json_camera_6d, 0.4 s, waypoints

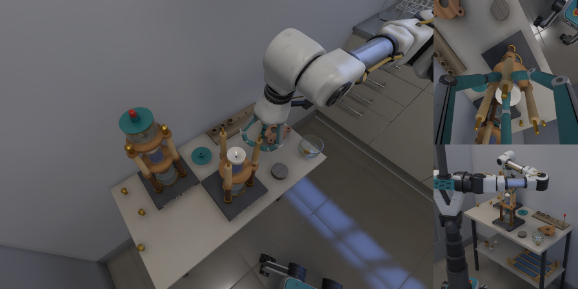R 123 -4 612, -2 49 87, -41 79 -46, 17, tips 0 -13 198, 13 8 199, -13 8 199. Base. Camera 835, -4 -56 -83
{"arm": {"position": [0.123, -0.004, 0.612], "rotation": [0.912, 0.365, -0.186, -0.409, 0.789, -0.458], "gripper": 0.017, "thumb": [0.000, -0.013, 0.198], "index": [0.013, 0.008, 0.199], "middle": [-0.013, 0.008, 0.199]}, "base": [0.000, 0.000, 0.000]}

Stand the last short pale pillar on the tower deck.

{"arm": {"position": [0.127, 0.001, 0.622], "rotation": [0.911, 0.372, -0.177, -0.411, 0.782, -0.469], "gripper": 0.002, "thumb": [0.000, -0.003, 0.195], "index": [-0.005, 0.000, 0.192], "middle": [0.006, 0.000, 0.191]}, "base": [0.000, 0.000, 0.000]}
